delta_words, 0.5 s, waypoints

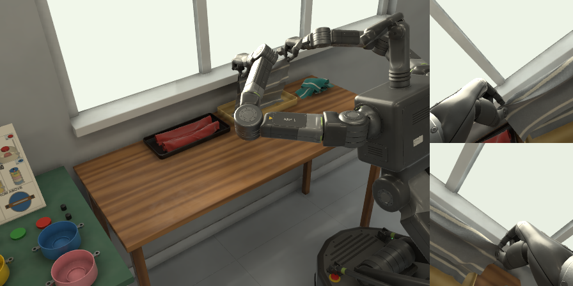R 282 708 1735, -24 91 34, -51 -41 75, 0, tips 16 39 123, 16 54 124, 6 45 63, -10 43 56, -22 42 51. L 68 708 1589, -23 91 34, 51 41 -75, 0, tips 16 -38 123, 16 -54 124, 7 -45 63, -10 -43 56, -22 -42 51. Base. Camera 937, -3 55 83, 100 6 0

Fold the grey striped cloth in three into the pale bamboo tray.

R right 5 up 17 near 8 tipaway 0t500508497i501493497m500500500r500500500l501499500 L right 4 up 17 near 7 tipleft 1t500491497i501510496m500500500r500500500l501501501 B500500500
